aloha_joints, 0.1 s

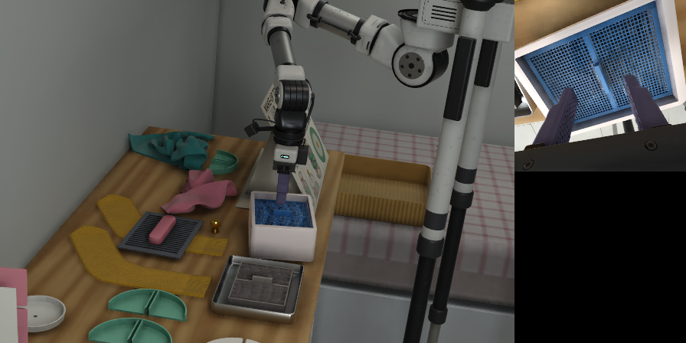R joints 6 106 -106 133 -90 67 -73, 430 291 119, 0 1 -100, 31 -95 -1, 52. Torso joints 672. Base. Camera -194 1901 870, 36 -85 -38, -90 -42 8
[0.108, 1.846, -1.857, 2.330, -1.569, 1.170, -1.272, 0.47, 0.672, 0.000, 0.000, 0.000]

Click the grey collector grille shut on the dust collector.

[0.109, 1.856, -1.833, 2.284, -1.527, 1.184, -1.151, 0.47, 0.672, 0.000, 0.000, 0.000]
